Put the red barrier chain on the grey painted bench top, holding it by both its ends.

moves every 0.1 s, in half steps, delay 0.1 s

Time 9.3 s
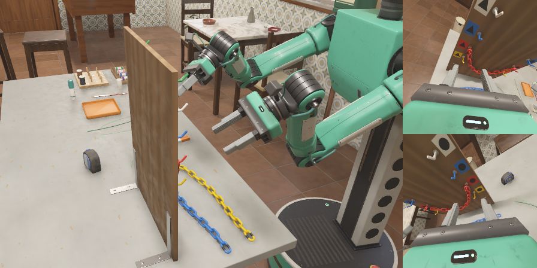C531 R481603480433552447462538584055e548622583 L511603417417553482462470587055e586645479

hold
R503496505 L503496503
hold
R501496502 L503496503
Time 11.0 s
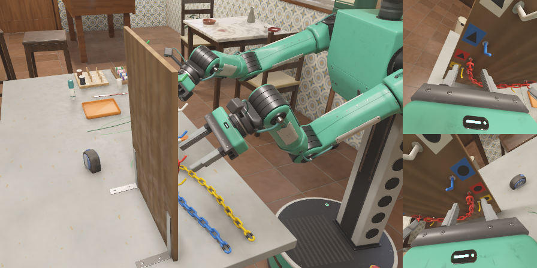C531 R465612466434551445461539583055e546610573 L491612410419554479458470586055e582639478

R483514485500500500500e502480478 L478512496
R490508491e497476487 L486508498
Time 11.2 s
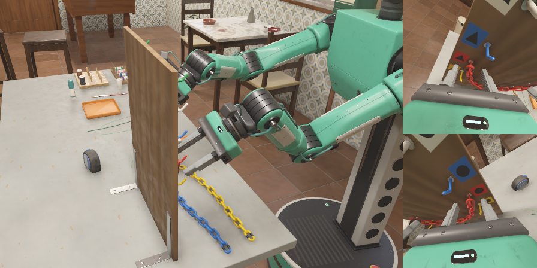C531 R463614464434552445461539583055e547609571 L488614410419554479458470586055e582639477

R494502498e496480493 L492504500
R499500502
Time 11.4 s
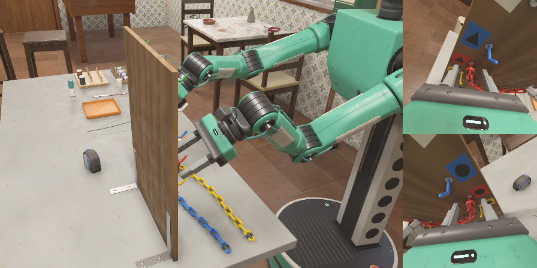C531 R461615463434552445461538584055e546607570 L486615409418554479458470586055e582639477

R501498502
hold
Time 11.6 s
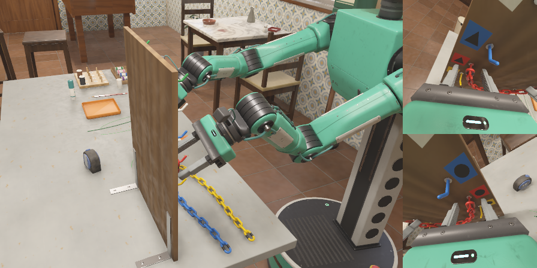C531 R461615463434552445461539584055e546606570 L486615409418554479458470586055e582639477

R501498502500500500460 L501498502500500500460
R501498502500500500460 L501498502500500500460
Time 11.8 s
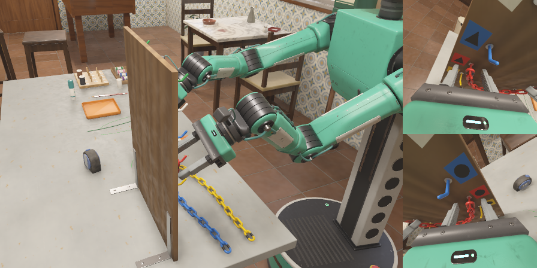C531 R461615463434552445461539584050e546606570 L486615409418554479458470586047e582639477

R503496503500500500460 L501496502500500500460
R503496503500500500472 L501496502500500500474
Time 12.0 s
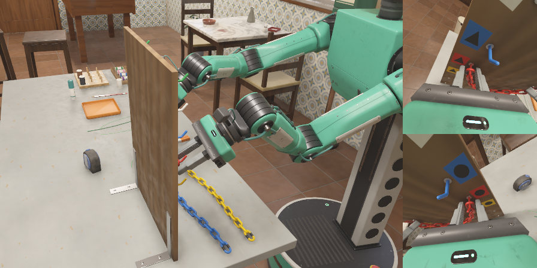C531 R461615463434552445461539584020e546606570 L486615409419554479458470586020e582639477

hold
hold
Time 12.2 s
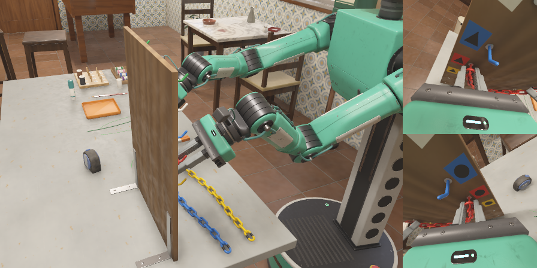C531 R461615463434552445461539584020e546606570 L485615409419554479458470586020e582639477

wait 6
R503496503 L505496504
R507494506 L507494504499500502500
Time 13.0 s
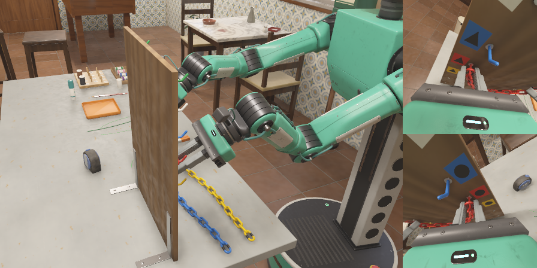C531 R461615463434552445461539584020e546606570 L486615409419554479458470586020e582639477

R510490509 L511490505
R513486512499500502500 L517486507
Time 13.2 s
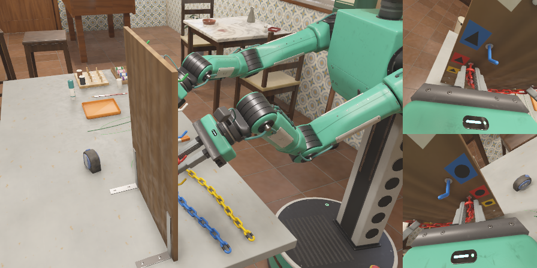C531 R462615463434552445461539584020e546607571 L486615409418554479458470586020e582639478

R517482513 L520482510
R523480513 L524480511
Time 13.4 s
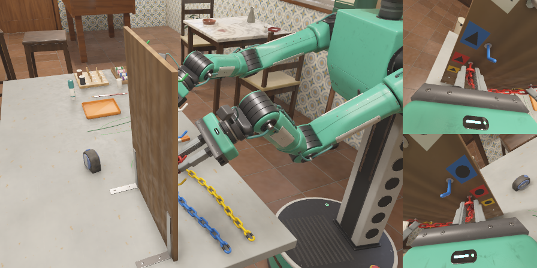C531 R463613465434551445461538584020e545607573 L488614410418553479458470586020e582639478

R531480515 L531480515
R538484521 L538484519
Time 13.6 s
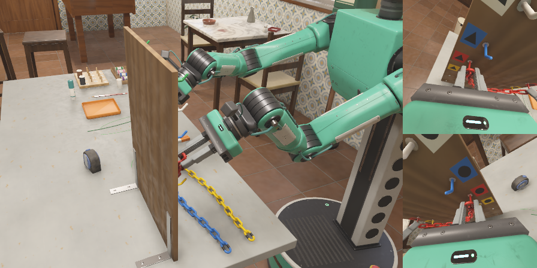C531 R465611466434551445461538584020e545608576 L491612411418553479458470586020e582639480

R548492528500498500500 L549490526
R555502534502496501500 L558500531498502499500
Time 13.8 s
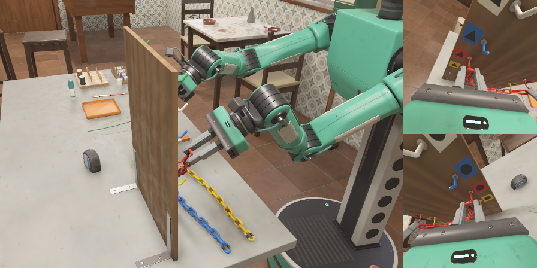C531 R470610468434551445461538584020e545610580 L495610413418553479458470586020e583641482

R558520543506490502500 L566520533497506497500
R556536553508484502500 L569538534495508495500e540544522
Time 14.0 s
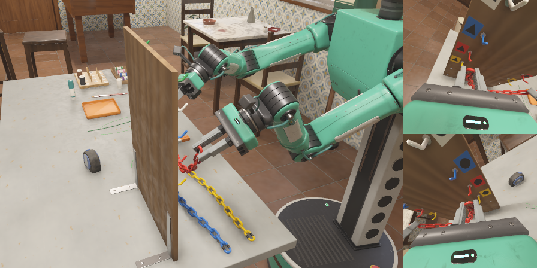C531 R476611472435551444459537583020e545614586 L502611417418553480459471586020e587645486

R552548558510480501500 L569550534496510493500e548550522
R551554562510478501500 L571556536496512493500e555552518
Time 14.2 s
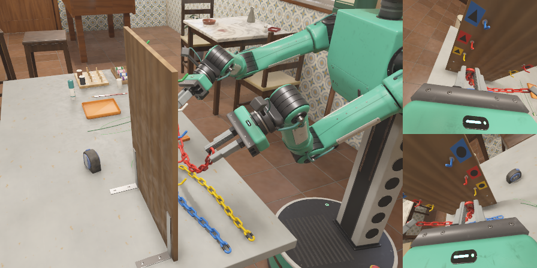C531 R482616478438553442453534581020e545618595 L509616420419555481461473588020e592650488

R553556563510478501500 L571556536496514493500e567560504
R554556561512478503500 L571556535496512493500e577564491
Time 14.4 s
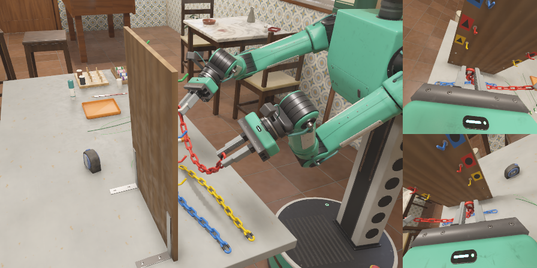C531 R487622485442555439447531579020e546622604 L517622424419557484465475590020e599656489

R554556561512478503500 L571558535496512493500e587564485
R554556561510478501500 L571556535495514495500e592560484
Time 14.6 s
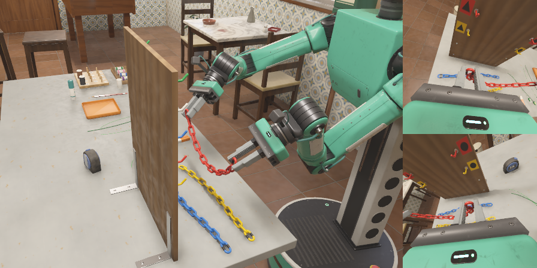C531 R493628491446556437440527575020e548624613 L524628428420558486468478592020e608663488

R551558562510478501500 L569556534495514495500e593554487
R546550557510480503500 L564552532495512495500e581540502
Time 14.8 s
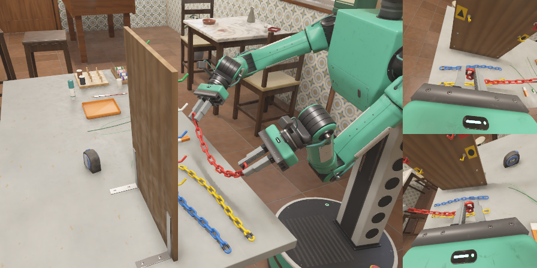C531 R499634498451559435434524571020e551626621 L532634431421560489472480594020e619669487

R536540543508484502500 L549540524497510495500e559524510
R523526527506490500500 L531526515499506496500e535512510
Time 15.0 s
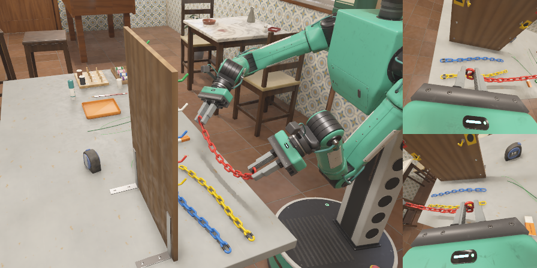C531 R504640504455560434429521567020e553627628 L538640435421561491476482595020e626673488

R511512511 L515512506
R505502504 L506504502
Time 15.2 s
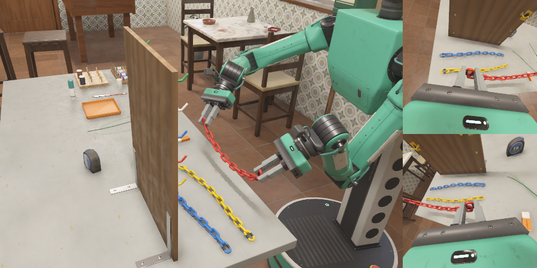C531 R505642506457562434427520566020e553627630 L541642436422562492477483596020e628673489

hold
hold
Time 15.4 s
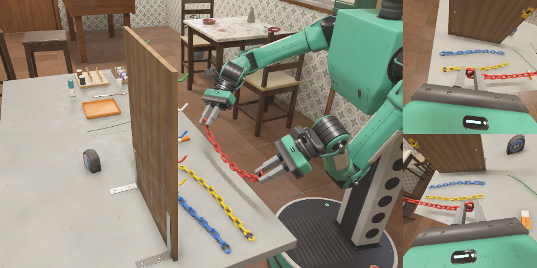C531 R506642506457562434427520566020e553627630 L541642436422562493477483596020e628673489

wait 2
R502498499 L502500499
R503498497
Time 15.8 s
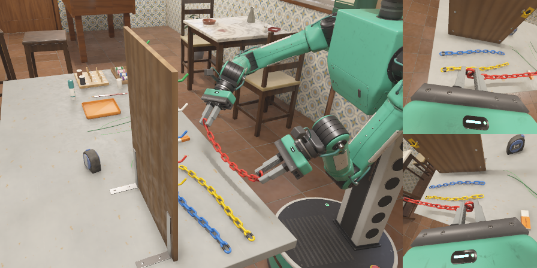C531 R506642506457562434427520566020e553627630 L541642436422562493477483596020e628673489

hold
L502498499
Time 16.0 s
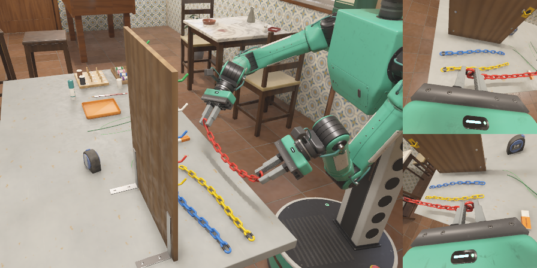C531 R506642506457562434427520566020e553627629 L541642436422562493477483596020e628673489

hold
hold
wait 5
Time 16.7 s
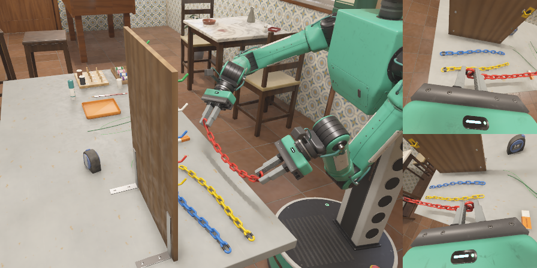C531 R506642506457562434427520566020e553627629 L541642436422562493477483596020e628673489

hold
hold
hold
hold
hold
hold
R502498501
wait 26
R502508501499498502500 L502508501498502499500
R502522501501496502500 L502522501
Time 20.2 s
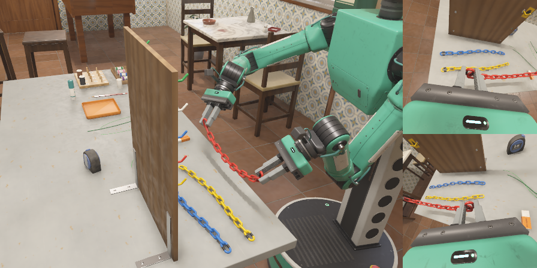C531 R506642506457562434427520565020e554627630 L541642436422562493477483596020e628673489

R502544501502494501500 L502542501498504499500
R502560501504492501500e507510504 L502558499499504498500
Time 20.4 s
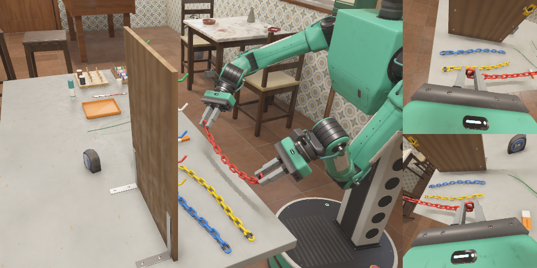C531 R506645506458562434426519564020e554629630 L541646436422563493478484596020e631674490

R504572501504490501500 L504572499499506498500
R502574501504490501500 L504576499497506497500e546512507
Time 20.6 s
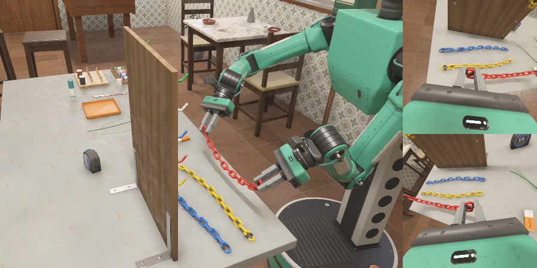C531 R506653506460563433424518562020e555630630 L541653436423563494480484597020e636675491

R502572501504492501500 L502572499497504497500e543510504
R504564499504494501500 L502560501499504498500e532506505
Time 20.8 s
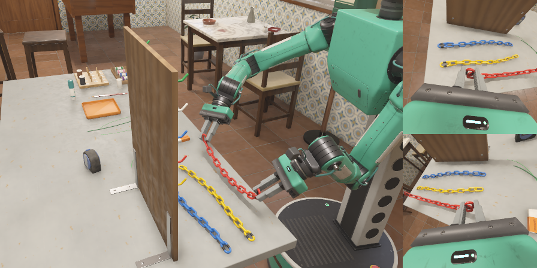C531 R506661506463564433421517559020e557632630 L541662436424564495482486597020e641677492

R502548501 L502546501e523504506
R502536501502498501500 L502536501e517504505
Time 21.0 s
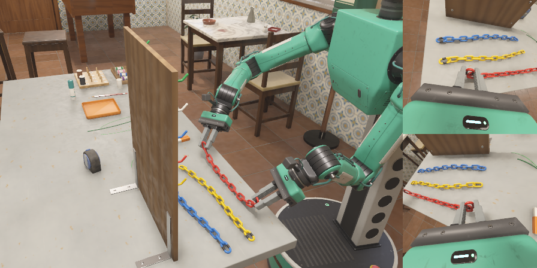C531 R506668506464564433420516558020e558634630 L541668436424565496483486598020e644677493

R502522501 L502522501e516504496
R502512501 L502514501e516504488
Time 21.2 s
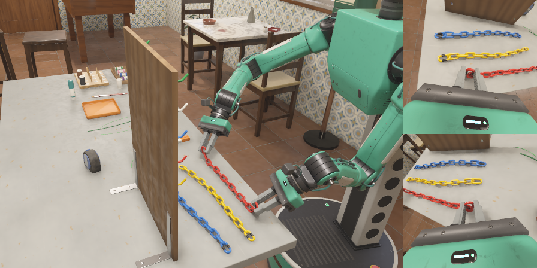C531 R506672506464565433420515558020e558634630 L541671436424565496483486598020e646677492

R502504501 Le510504488
hold
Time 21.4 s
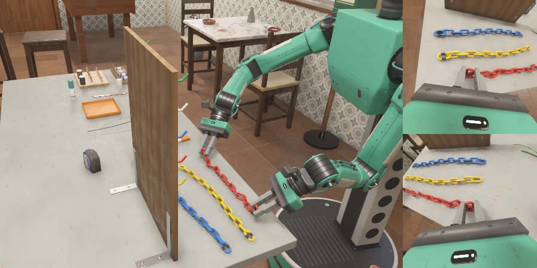C531 R506673506464565433420515558020e558635630 L541673436424565496483486598020e647678491

hold
hold
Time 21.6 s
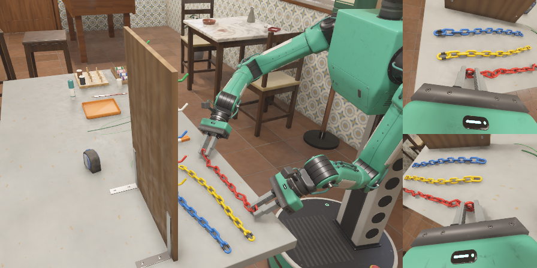C531 R506673506464565433420516558020e558635630 L541673436424565496483486598020e647678491

R502500501500500500516 L502498499500500500516
hold
hold
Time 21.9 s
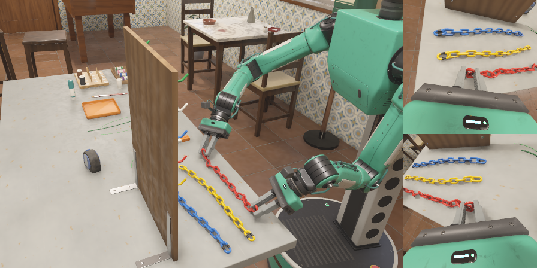C531 R506673506464565433420516558036e558635630 L541673435424565496483486598035e647678491

hold
R502494499 L502496501
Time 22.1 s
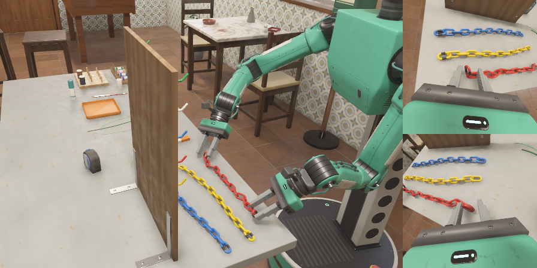C531 R506673506464565433420516558036e558635630 L541673435424565496483486598036e647678491

R504488501 L503490503
R508478502 L507480504
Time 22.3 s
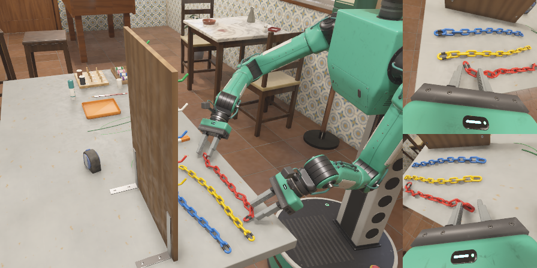C531 R506672506464565433420516558036e558635630 L541672435424565496483486598036e647678491

R511468505 L511468505
R515458506 L515456506
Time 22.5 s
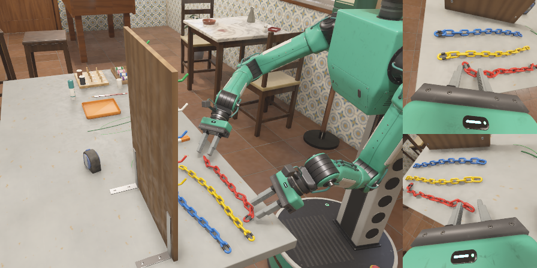C531 R507670506464565433420516558036e558634631 L542670436424565496483486598036e646678491

R519448507 L518448509
R524436509500500500540 L522438510500500500540e484498491
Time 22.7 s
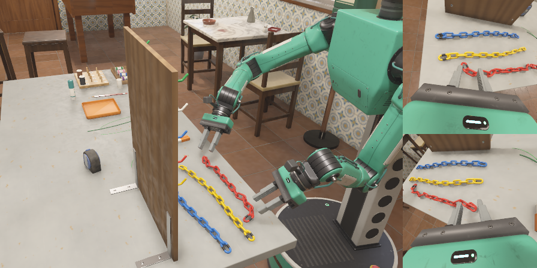C531 R508665507464565433420516558036e558632632 L544665437424565496483486598036e645678491

R528430512500500500540 L528430512500500500540e481498486
R528430512500500500533 L528428512500500500531e475496485
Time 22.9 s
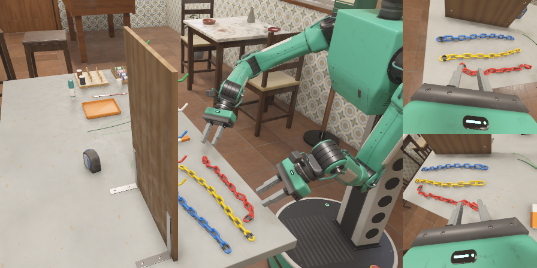C531 R511658508464564433420516558055e557630634 L546658438424565496483486598057e643677490

R526434511 L526434511e471496486
R521448508 L520450510
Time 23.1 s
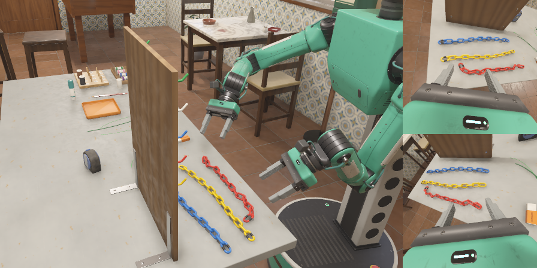C531 R514651509464564433420515558077e556627636 L549650439424565496483486598077e640677488

R515464504 L515466506
R510480503 L510480503
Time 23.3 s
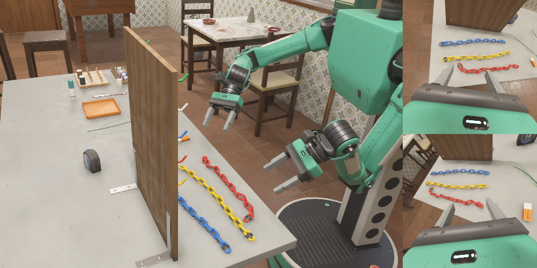C531 R516646510464565433420516558077e555626636 L551646440424565496483486598077e638677488

hold
hold
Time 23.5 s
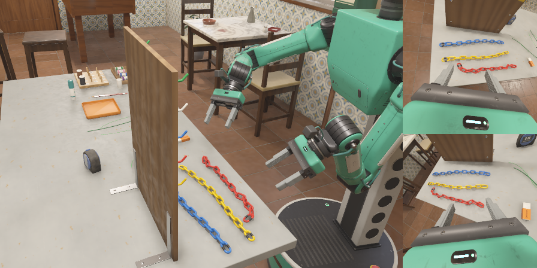C531 R516644510464565433420516558077e555626636 L552644440424565496483486598077e637676487

hold
hold
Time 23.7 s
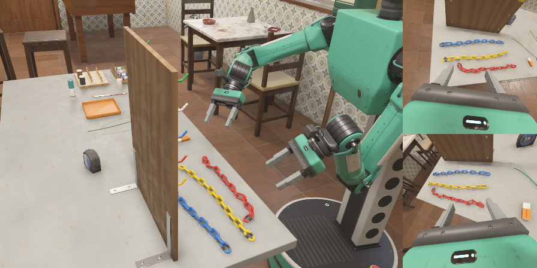C531 R516644510464565433420516558077e555626636 L552644440424565496483486598077e637676487

L502498501
hold
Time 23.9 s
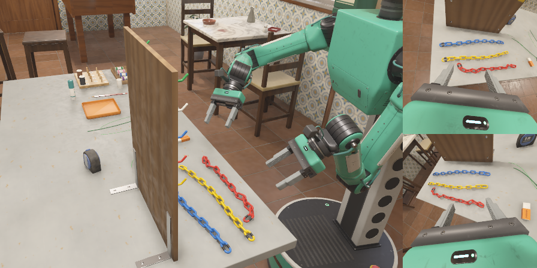C531 R516644510464565433420516558077e555626636 L552644440424565496483486598077e637676487

hold
hold
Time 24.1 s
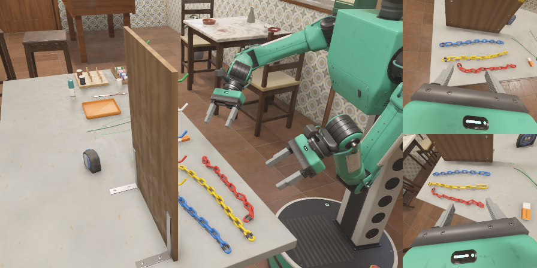C531 R516644510464565433420516558077e555626636 L552644440424565496483486598077e637676487

hold
hold
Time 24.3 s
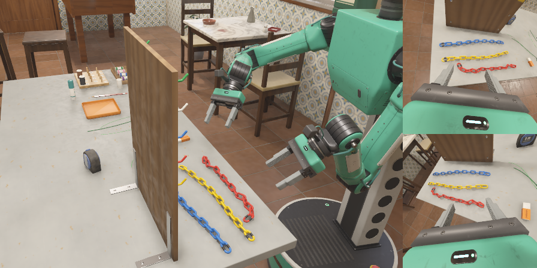C531 R516644510464565433420516558077e555626636 L551644440424565496483486598077e637676487

done
